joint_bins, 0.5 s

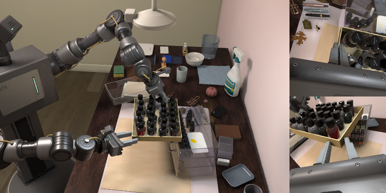R joints 87 -1 -81 55 -27 19 -104, 680 208 226, 18 94 -30, 98 -19 -1, 36. L joints -44 142 40 92 -71 3 -2, 614 483 229, 36 36 -86, 70 -71 -1, 2. Torso joints 619. Camera 1289 -299 1049, -57 55 -61, 69 72 -1

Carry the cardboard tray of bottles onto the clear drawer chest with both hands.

126 108 129 122 138 84 140 79 115 125 117 73 161 147 57 0 128
